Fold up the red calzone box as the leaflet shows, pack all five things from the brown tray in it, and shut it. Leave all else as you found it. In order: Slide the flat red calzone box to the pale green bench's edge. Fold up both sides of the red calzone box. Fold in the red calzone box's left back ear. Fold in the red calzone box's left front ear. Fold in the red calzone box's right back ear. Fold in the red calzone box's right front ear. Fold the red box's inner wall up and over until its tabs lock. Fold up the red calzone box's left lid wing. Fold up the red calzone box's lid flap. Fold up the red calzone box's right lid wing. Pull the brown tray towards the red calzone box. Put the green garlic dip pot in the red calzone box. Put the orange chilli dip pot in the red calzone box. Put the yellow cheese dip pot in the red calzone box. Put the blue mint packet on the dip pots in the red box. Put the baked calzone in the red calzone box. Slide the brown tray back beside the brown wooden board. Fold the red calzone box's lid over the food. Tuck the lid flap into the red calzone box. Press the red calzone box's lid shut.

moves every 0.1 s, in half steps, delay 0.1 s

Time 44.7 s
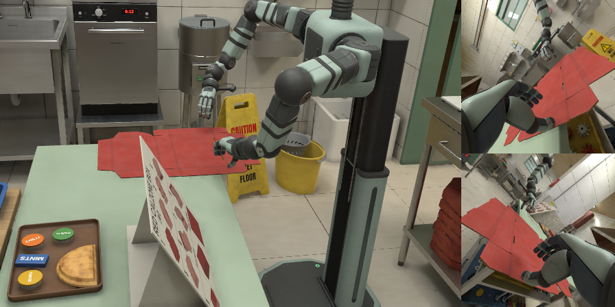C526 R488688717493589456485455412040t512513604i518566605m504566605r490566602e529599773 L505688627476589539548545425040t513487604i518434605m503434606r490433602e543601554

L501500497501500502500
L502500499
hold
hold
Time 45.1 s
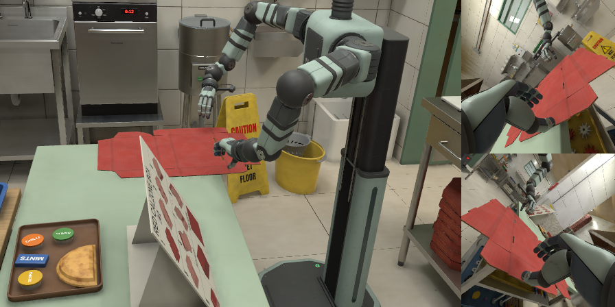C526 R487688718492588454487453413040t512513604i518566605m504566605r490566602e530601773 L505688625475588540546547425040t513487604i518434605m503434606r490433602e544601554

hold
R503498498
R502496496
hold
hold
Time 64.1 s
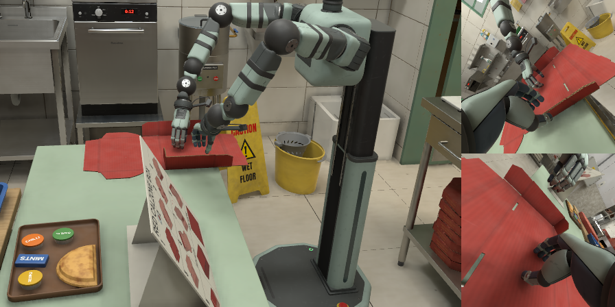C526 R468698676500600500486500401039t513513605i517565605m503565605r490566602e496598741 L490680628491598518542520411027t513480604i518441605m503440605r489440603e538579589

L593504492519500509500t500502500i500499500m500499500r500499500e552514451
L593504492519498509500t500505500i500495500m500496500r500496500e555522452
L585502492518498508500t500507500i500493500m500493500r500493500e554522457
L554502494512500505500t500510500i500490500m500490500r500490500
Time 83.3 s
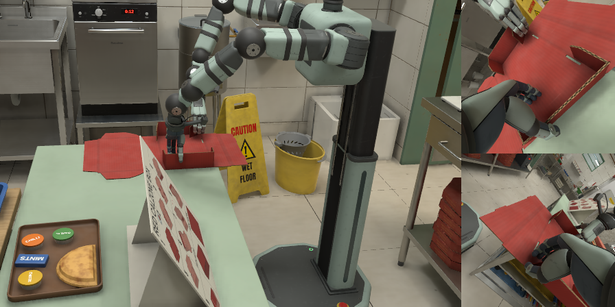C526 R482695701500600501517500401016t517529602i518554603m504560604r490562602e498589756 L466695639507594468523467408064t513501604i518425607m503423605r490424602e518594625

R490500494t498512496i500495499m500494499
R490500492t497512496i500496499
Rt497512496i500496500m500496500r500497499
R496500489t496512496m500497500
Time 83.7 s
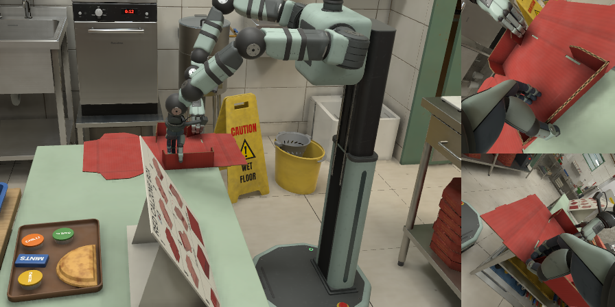C526 R481696702500600501517501402005t519533601i518547602m504554603r490560602e498589756 L466695639507594467523467409064t513501604i518425607m503423605r490424602e518594625

Rt496513495i500497500m500497500
Rt496514495i500497499m500496500
R496500493i499495499
R497496495t497509497i499496499m500498500r500499500
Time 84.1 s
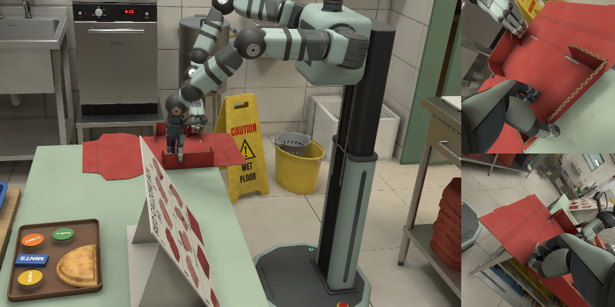C526 R481696701500600501517500402000t518537601i518546603m504550603r490558601e497589755 L466695639507594468523467409064t513501604i518425607m503423605r490424602e518594625

R497494495t496500500i499500500m500501500r500498501
R498484497t495490503i500506502m500505502
R500470496t495484503i501511502m500508502r499500501
R502448496t494487503i501507502m500505502r499497500
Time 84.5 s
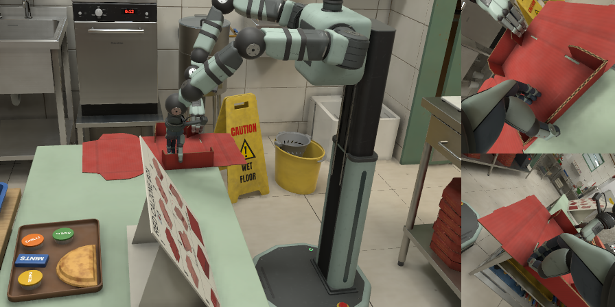C526 R481694701500600500517500402001t518535602i517548604m504550604r490557602e498588756 L466695639507594468523467409064t513501604i518425607m503423605r490424602e518593625

R503426498t494487501i501507500m500505500r499500500
R509426499497502499500t494493501i500501500m500501500r500498500
R521458504493506500500t497494500i500504500m500504500r500504500e518476538
R530488508488510500500t501500500i500502500m500502500r500502500
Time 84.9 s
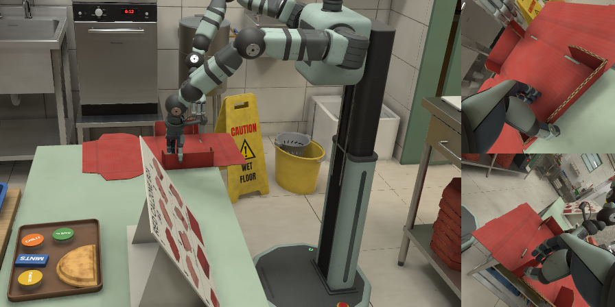C526 R482681701500600499517499401024t512519605i518557605m504556605r489556602e501577759 L466695639507594468523467408064t513501604i518425607m503423605r490424602e518593625

R531498510487512498500t502499500i500505500m500505500r500506500 Lt500499501
R531498510487512498500t502501500i500502500m500502500r500502500
R532498507486512499500t501497500i500504500m500505500r500505500
R532498507486512499500t500499500i500502500m500502500r500502500
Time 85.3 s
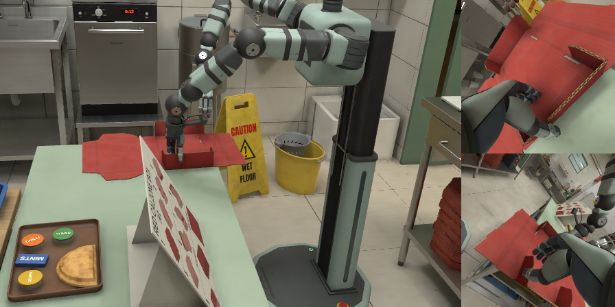C526 R489679703500600491509491401030t512518605i518560605m503560605r489561602e504578769 L466695639507594468523467409065t513502604i518425607m503423605r490424602e518593625

R533500509486512499500t500495500i500505500m500505500r500505500 Lt500496500i500492499
R533500509487512501500t500499500i500501500m500501500r500501500 Lt500493500i500493499m500501500
R535498508488512500500t500496500i500504500m500504500r500504500 Li500494499
R533498509487510498500t500499500i500501500m500501500r500501500 Lt500496501i500493499
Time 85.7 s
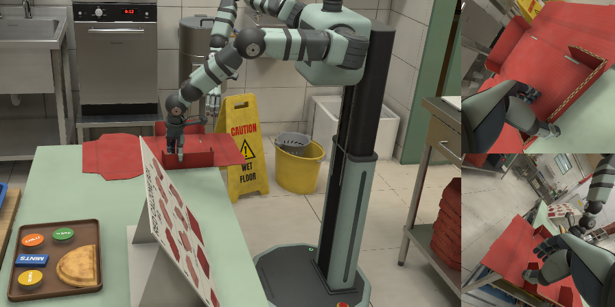C526 R496679704498598480500480402037t512515605i518564605m503564605r489565602e508581778 L466695639507594468523467409064t513500604i518425607m503423605r490424602e518593625

R532498507486510499500t500495500i500504500m500504500r500504500 Lt500498501i500492499
R532500507486512499500t500498500i500501500m500501500r500501500 Lm500499500
R532500507488512500500t500495500i500504500m500504500r500504500 Lt500498500
R525500506490510499500t500493500i500507500m500506500r500507500 Lt500497500
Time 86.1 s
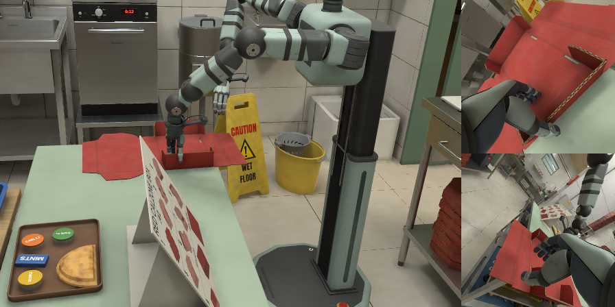C526 R504678706496595470490469405043t512512605i518567605m503567605r489567602e513586788 L466695639507594468523467409064t513500605i517424607m503424605r490424602e518593625

R513500502t500490500i500510500m500510500r500510500 Lt500494500i500494498m500501500
R502500499t500491500i500509500m500509500r500509500 Lt500495500m500501500
R499500498500500500500 Lt500497500i500492498
Lt500498500i500492499m500499500
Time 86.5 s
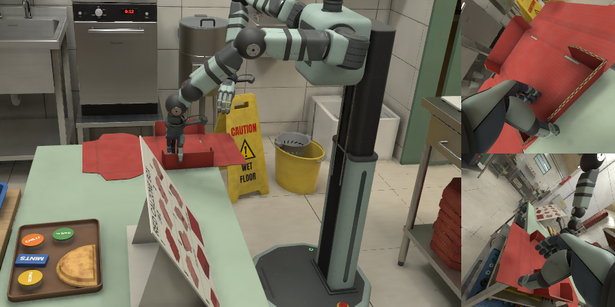C526 R506678707495594467487466407060t512503605i518576606m503576605r489576603e515588790 L466695639507594468523467409062t513499604i517424607m503424605r490424602e518594625

Lt500499500
hold
R498500497 Lt500500501i500491499
R497502495
hold
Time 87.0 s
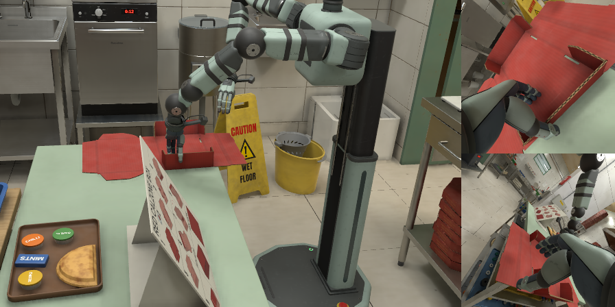C526 R506678707495594466487466407065t512500605i518578605m503578605r489579603e514588790 L466695639507594468523467409064t513501604i517425607m503423605r490424602e518594625

hold
R497502499 Lt500494500i500493498m500501500
Lt500490500i500496499m500502500
R499504498 Lt500487500i500497499m500503500
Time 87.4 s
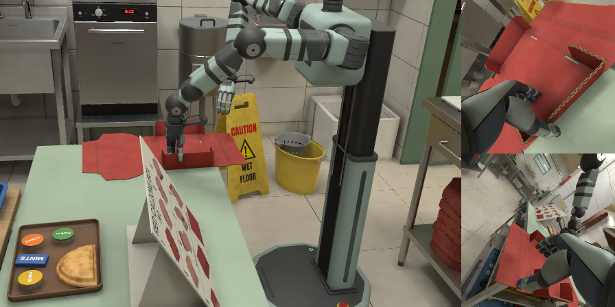C526 R506678707495594466487466407065t512500605i518578605m503578605r489579603e514588789 L466695639507594468523467409064t513501605i517425607m503423605r490424602e518594625

R496520498494498501500 Lt500491501i500496500m500502500
R491540496485496502500 Lt500496501i500495499m500500501
R489552497480496502500 Lt500498501i500494499m500499500
R490554499480496502500 Lt500499500m500498500
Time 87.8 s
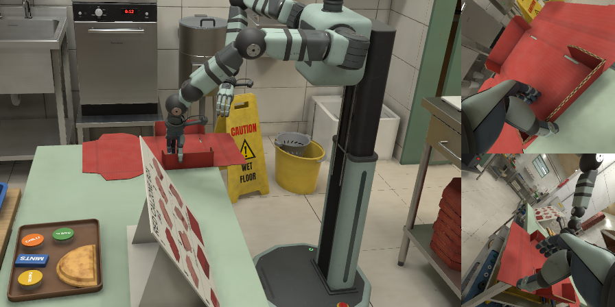C526 R505682706495592462488461409065t512500605i518578605m503578605r489579603e513593789 L466695639507594468523467408060t513497605i517424607m504425605r490424602e518594625

R494556497485496502500 Lt500499500i500493499
R496554493489498502500 Lt500499500i500492499
R501550486
R504544479 Lt500499500
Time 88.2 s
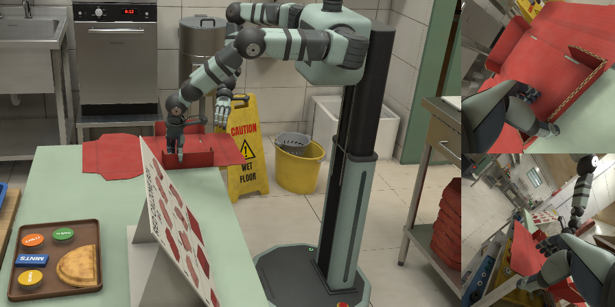C526 R503694706495587451491451413065t512500605i518578605m503578605r489579603e511607785 L466695639507594468523467409063t513500604i517425607m503424605r490424602e518593625

R508530465
R511510456 Li500491498m500499500
R509482464
R504458484e499470510
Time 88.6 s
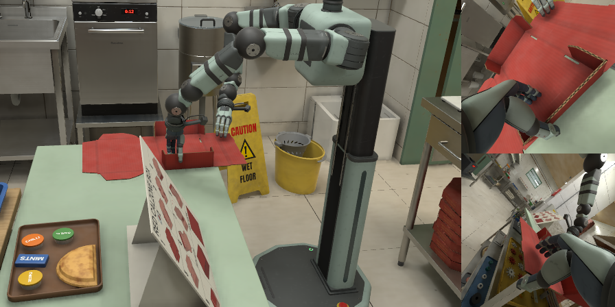C526 R505700698495587451491450414067t512498605i518578605m503578605r489579603e508613779 L466695639507594468523467408064t513500604i518425607m503423605r490424602e518593625

R498444492e506460522 Lt500499500
R492442491t502505501
R485442486t503506501
R478442483t503507501
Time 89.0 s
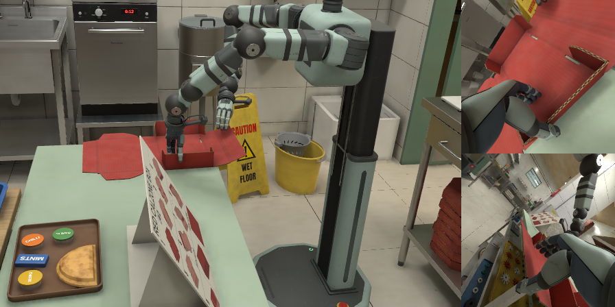C526 R505690697495587451491450414069t511496604i518578605m503578605r489579603e509607782 L466695639507594468523467409064t513501604i518426607m503423605r490424602e518594625

R472444477t502508501
R469446467t501509501
R465452453 Lt500499501
R462456439t500511501
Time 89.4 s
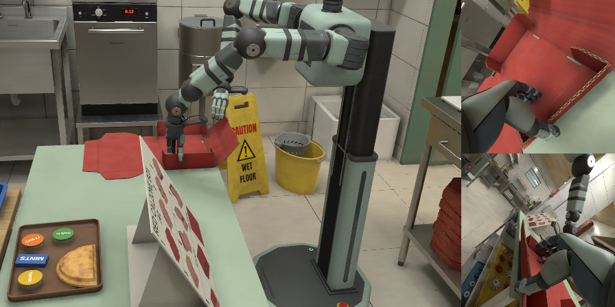C526 R499678693495587451491451413069t514496604i518578605m503578605r489579603e507597781 L466695639508594467523467409064t512501604i518426607m503423605r490424602e518594625

R459466434t499509501
R454474437 Lt501496500
R451480443t498503500 Lt501492501i499492499m500501500
R448488451t497501500 Lt501490501i499493499m500502500
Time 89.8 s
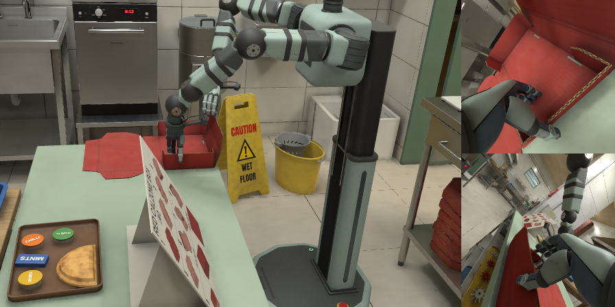C526 R492672681495587451491451413061t515504605i518578605m503578605r489579603e503594773 L466695639508594468523467408066t511503604i518426607m503423605r490424602e518594625

R450498462t496501500 Lt501493501m500501500
R451506471503500501500t496500500 Lt501495501i499492499
R456516480505500501500t494501500 Lt501497501i499491499
R463524485507500500500t491503500 Lm500499500
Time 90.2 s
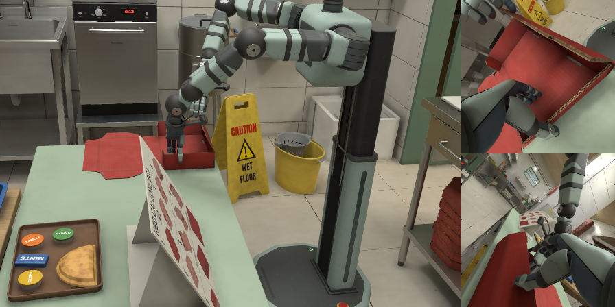C526 R482671673496588452491452413065t518500605i518578605m503578605r489579603e500594765 L466695639507594467523467409063t512500604i518425607m503424605r490424602e518594625

R471530489509500499500t490504500 Lt501498500
R474534492510500501500t489504500 Lt501495500i500492498
R483536494512500500500t489503500 Lt501491501i500494499m500502500
R491536496513500499500t490502499 Lt501490501i500495499
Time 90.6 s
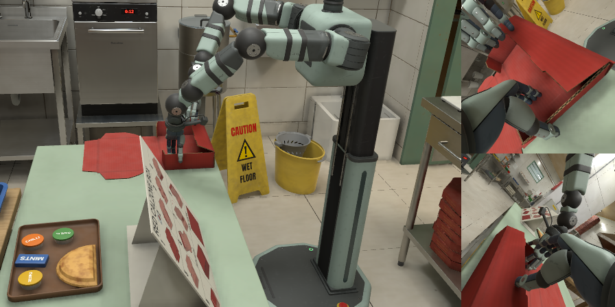C526 R476676670496591458490458410063t514502605i518578605m503578605r489579603e497596757 L466695639507594468523467409063t512500604i518426608m503423605r490424602e518594625

R497532499512500500500t492500499 Lt501493501i500494499m500501500
R504528502512498500500t494499499 Lt501496500i499493498
R505526504t495498499 Lt501498500i499492498m500499500
R506526506t497496500
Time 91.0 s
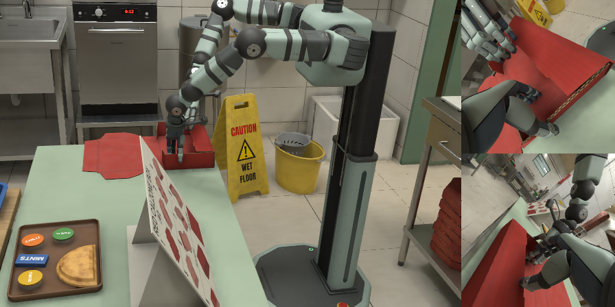C526 R476681670496594466491466406061t509504604i518578605m503578605r489579603e497595754 L466695639507594468523467409061t512499604i518425607m503425605r490424602e518594625

R503524505t499495500 Lt501499501m500499500
R501522506t500494500 Li500491499m500499500
R500520504t502493499 Lt501499501
R501518506t502492499 Lm500499500
